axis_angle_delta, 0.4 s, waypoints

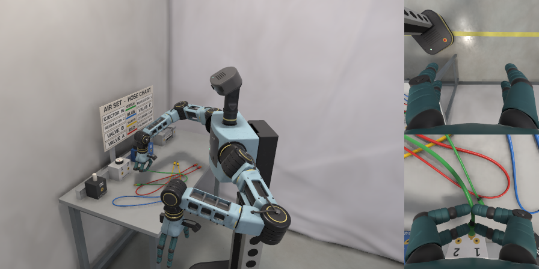R 459 -298 91, 0 -1 -100, 51 86 -1, 0, tips 19 -8 107, 19 8 107, -19 11 107, -19 -10 106. L 318 411 239, 0 0 -100, 50 87 0, 112, tips 19 66 131, 19 -66 131, -19 -66 131, -19 66 131. Base. Camera 352 1093 971, -15 -90 -42, -99 14 4

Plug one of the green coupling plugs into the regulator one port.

right position: 4.6 -1.4 -5.4; rotation: -0.13 -0.33 0.93 3.5; thumb: 0.0 1.1 -0.8; index: 0.0 -1.7 -1.3; middle: 0.0 -1.6 -1.3; ring: 0.0 1.5 -1.2
left position: 0.0 0.0 0.0
base: 0.0 0.0 0.0
